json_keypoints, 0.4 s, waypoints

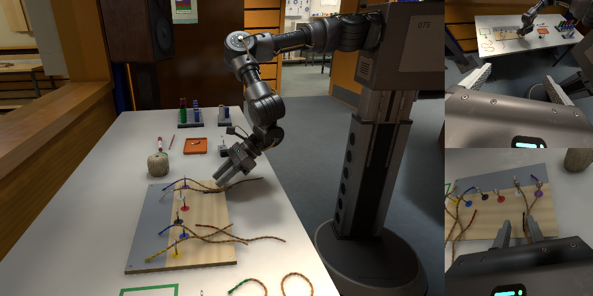R 364 -687 53, 22 -72 -66, -96 -29 0, 34. L 540 60 457, -21 -82 -53, -96 28 -7, 110. Camera 1092 -618 492, -91 -7 -42, -6 100 -2
{"right": {"points": [338.0, -601.0, 132.2, 389.9, -679.4, 53.0, 337.8, -695.0, 52.9]}, "left": {"points": [564.3, 158.2, 521.1, 477.4, 78.2, 452.7, 601.8, 41.3, 461.5]}}

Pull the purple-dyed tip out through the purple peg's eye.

{"right": {"points": [349.4, -632.4, 112.2, 392.1, -713.7, 33.0, 358.6, -723.7, 33.0]}, "left": {"points": [564.4, 157.7, 521.1, 477.5, 77.8, 452.7, 601.8, 40.8, 461.4]}}
